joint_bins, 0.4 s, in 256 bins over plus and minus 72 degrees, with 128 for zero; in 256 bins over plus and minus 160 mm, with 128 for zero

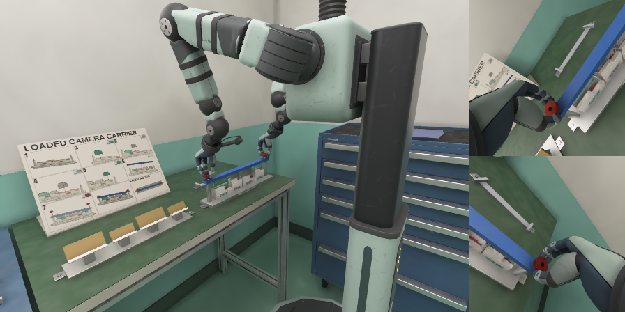R joints 113 18 24 133 40 51 17, 400 -198 119, 0 1 -100, 99 -16 0, 22, tips 13 21 104, 20 56 106, 5 56 106, -8 36 47. L joints 117 14 16 131 13 49 -14, 402 159 118, -1 1 -100, -99 16 1, 23, tips 12 -21 104, 20 -56 106, 6 -57 105, -8 -36 47. Torso joints 818. Base. Camera -203 681 391, 65 -72 -25, -75 -66 -4

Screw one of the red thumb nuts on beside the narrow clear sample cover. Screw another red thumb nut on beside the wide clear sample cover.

122 106 140 118 167 93 207 24 128 128 128 128 128 128 128 128 128 128 128 128 130 144 112 120 82 94 45 26 128 129 128 128 128 128 128 128 128 128 128 128 128 128 128 128
